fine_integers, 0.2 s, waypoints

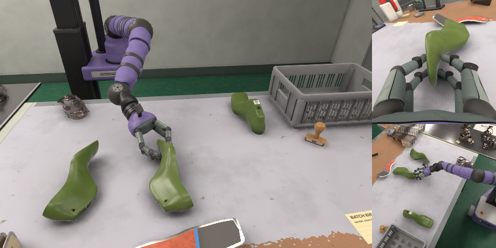R 282 -820 37, 54 -74 -40, -84 -51 -19, 24, tips 18 -19 147, 18 21 147, -18 15 147, -18 -16 147. Camera 298 -1403 528, 7 82 -56, 100 -9 0
28241,-81971,3727,19710,-12812,14306,2423,1839,-1946,14741,1842,2078,14724,-1842,1467,14705,-1842,-1649,14693

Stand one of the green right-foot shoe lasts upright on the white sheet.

28148,-81921,4057,19715,-12820,14301,604,1839,900,13257,1842,-1896,12537,-1842,-2370,12349,-1842,2186,12430
